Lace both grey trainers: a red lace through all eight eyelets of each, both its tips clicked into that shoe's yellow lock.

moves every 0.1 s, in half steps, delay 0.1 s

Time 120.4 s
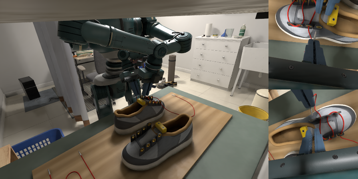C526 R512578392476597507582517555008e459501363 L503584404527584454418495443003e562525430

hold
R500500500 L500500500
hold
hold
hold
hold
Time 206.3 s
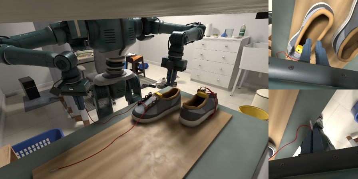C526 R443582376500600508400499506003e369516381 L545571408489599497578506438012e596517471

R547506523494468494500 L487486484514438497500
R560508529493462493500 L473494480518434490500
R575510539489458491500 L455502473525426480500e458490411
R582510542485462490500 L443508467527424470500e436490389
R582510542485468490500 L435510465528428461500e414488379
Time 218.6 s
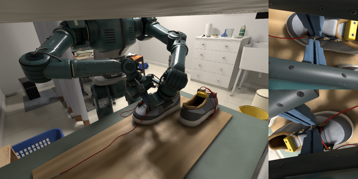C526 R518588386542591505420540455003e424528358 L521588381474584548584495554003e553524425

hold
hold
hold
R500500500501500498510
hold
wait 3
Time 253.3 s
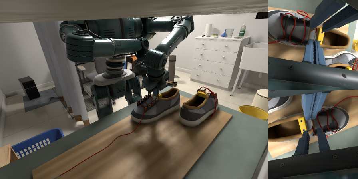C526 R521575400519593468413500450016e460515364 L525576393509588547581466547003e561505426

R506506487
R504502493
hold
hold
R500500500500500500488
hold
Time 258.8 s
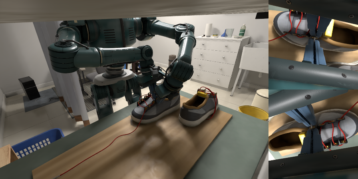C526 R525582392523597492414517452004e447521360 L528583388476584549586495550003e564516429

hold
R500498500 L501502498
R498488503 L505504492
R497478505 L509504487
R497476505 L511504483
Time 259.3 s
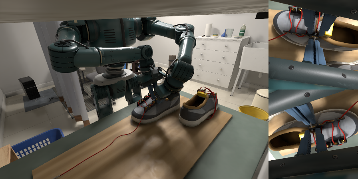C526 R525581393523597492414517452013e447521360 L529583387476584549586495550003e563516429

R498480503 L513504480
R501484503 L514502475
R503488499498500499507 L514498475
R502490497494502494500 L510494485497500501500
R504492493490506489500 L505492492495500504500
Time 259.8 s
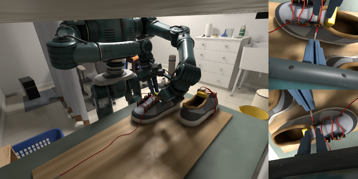C526 R525576393524597491414517452013e447518359 L532583381476583550586495551003e557518425

R505496492488506485500 L503490495496498507500
R505498492487506484500 L501488496496498507500
R505498492487508484500 L499488497496500507500
R507498490487508484500 L501486498495500508500
R508500488485508483500 L501484498493498510500
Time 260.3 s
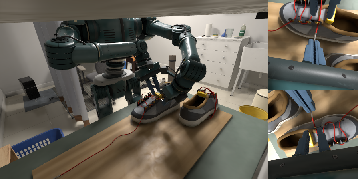C526 R526574391536591479414523455020e446518359 L533581379471584546586502551003e559517426

R509500487484510480500 L500484500493498510500
R509500487484510477500 L500484500493498510500
R506500487486508481500 L500484500493498510500
R503498495492504490500 L500490500
R501498498498500496500
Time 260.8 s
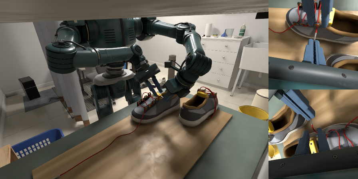C526 R528574388549578462415533458020e445522359 L533576379462584540584514552003e566515430

R500500500
hold
hold
hold
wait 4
R508506491500500500492
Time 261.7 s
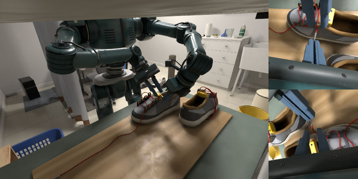C526 R529574388550578462416534458020e445522359 L533576379462584540584514552003e566515430

R515510481
R515510481
R509506487
R503502495
hold
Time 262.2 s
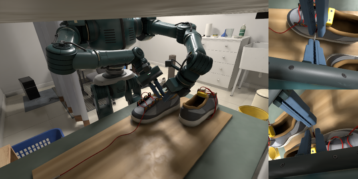C526 R531576384550578462416534458012e445522359 L533576379462584540584514552003e566515430

hold
R500500500500500500488
hold
hold
hold
hold
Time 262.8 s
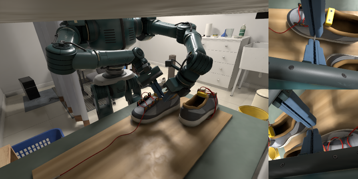C526 R531576384550578462416534458003e445522359 L533576379462584540584514552003e566515430

hold
L498500499500500500510
hold
R502500501
hold
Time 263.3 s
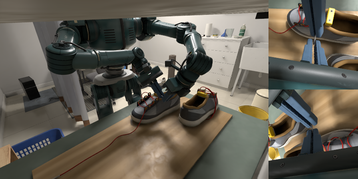C526 R531576384550578462416534458003e445522359 L533576379462584540584514552012e566515430

R499500502 L505502496
R497500505 L508504488
R492498505 L510502488498500499500
R488494497 L511500490493500496500
R485490490 L518496498487500491500
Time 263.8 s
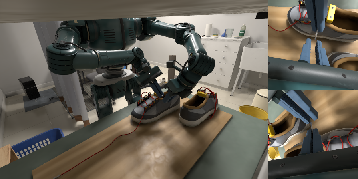C526 R531576385550578462416534458003e445522359 L534576377462584539584514552013e564515429

R481486485 L527490510483502489500
R475482479 L537486524479504489500
R472480477 L546484535475506486500
R470480473510500499500 L552480541475510486500
R470480473527500499500 L552480541476512489500
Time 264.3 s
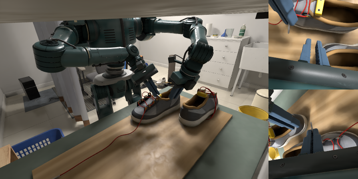C526 R525572380550578462416534458003e437519357 L543574381473593524587513547013e578509439

R471480474544502498500 L548480541478520493500
R475480476554502497500 L544482543480530494500
R482482481547502497500 L540480545479544496500e535478563
R485486486528502497500 L535480552476562496500
R493494496520506499500 L532480557476576496500
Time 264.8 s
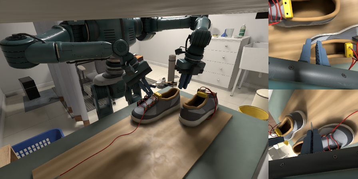C526 R517567374552585493416549475003e416515356 L556568393483598508597515520013e591502458

R502500508523516498500 L530480560477588495500
R507504519527524499500 L524482559478594493500
R511506524534530499500 L517484554480598494500
R513506528540536500500 L509488549484598495500e511494560
R514508530545538501500 L501492542487594494500
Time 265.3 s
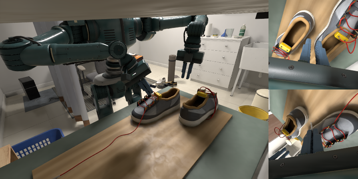C526 R518566376554584505416554503003e414517357 L563563409490599496578505438013e599501479

R512510532547540502500 L493496533489590495500
R514510533550540504500 L486500525491586496500
R514506533550538504500 L481500518489582498500
R515508531549538506500 L477502516487580501500
R514508530547536509500 L474504514486580503500
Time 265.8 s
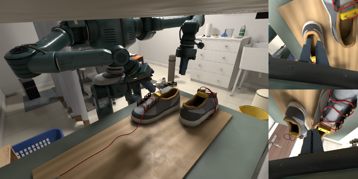C526 R522569385558579522427539556003e416524358 L561562418490599493505493400013e600502489

R512506529546532511500 L471504512483580503500e501502520
R510506525539528509500 L466506509478578505500
R510504521533524507500 L459506504475578505500
R507502514523516505500 L453510498473578504500
R503502507509506504500 L449514493470578502500
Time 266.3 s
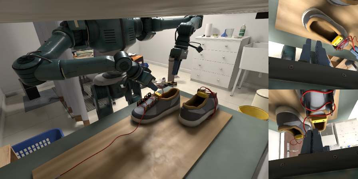C526 R525571393561572535446504584003e418530360 L552563421479597486436476428013e600504494

L458512494476560501500
R500500500500500500500 L479504499488528500500
L496500499497506501500
hold
hold
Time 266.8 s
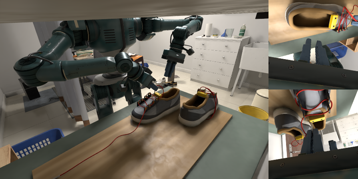C526 R525571394561571536449500586003e418531360 L544565420471594481412466466013e600507493

R514504512 L500500500
R527508520e532502499
R527510520
R522508514
R513508509
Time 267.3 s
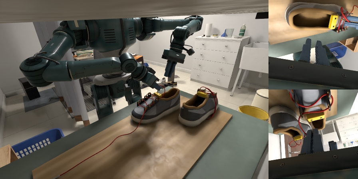C526 R530572397561571536449500586003e423532360 L544565420471594481413466465013e600507493

R507508504
R503508502
R500506500
R500506500
R500508500
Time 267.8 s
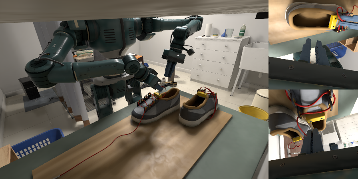C526 R532575398561571536449500586003e425533360 L544566420471594481413466465013e600507493

R500510500
R500512500
R500514500
R500516500
R500518500
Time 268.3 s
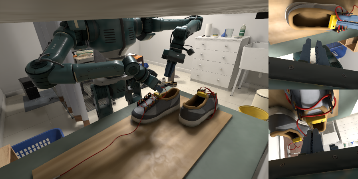C526 R532576398561570536449500586003e425534361 L544565420471594481413466465013e600507493

R500518500
R500512500
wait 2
R500506500
R500504500
R500502500
R500500500
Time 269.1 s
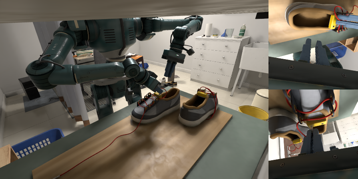C526 R532577398561571536449500586003e425535361 L544566420471594481413466465013e600507493

R500498500
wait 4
R501500498
R501500498500500500510
hold
hold
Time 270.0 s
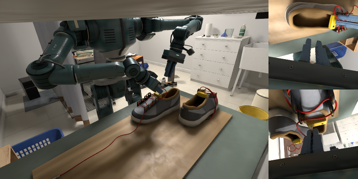C526 R532577398560571536449500586003e426535361 L544565420471594481413466465013e600507493

hold
R497500501
R494488498
R489476495
R482476488
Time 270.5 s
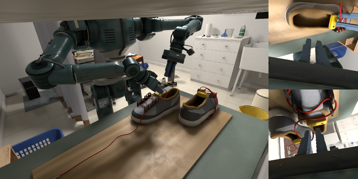C526 R531576398561571536449500586013e425534361 L544565420471594481413466465013e600507493

R468482476499500502535
R424488441495500508500
R376494397488498518500
R324496349479498532500e366434515
R286498315473500542500e363424530
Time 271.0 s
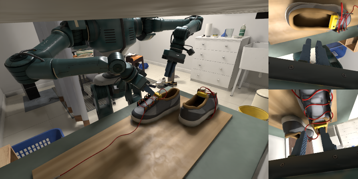C526 R514572384555577532449500586036e408527360 L544566420471594481413466465013e600507493

R290498317474500543500e389438538
R313500340477498540500
R352510372481498533500
R388522405484500528500
R405540419486500525500
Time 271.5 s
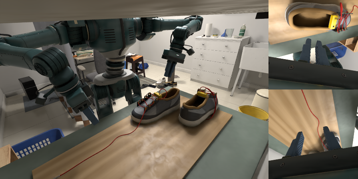C526 R459572339522597513449501586048e381513370 L544565420471594481413466465013e600507493

R415558425486500522500
R426576435487500520500
R440586446489500517500
R456598462491500513500
R472598477493500510500e524526489
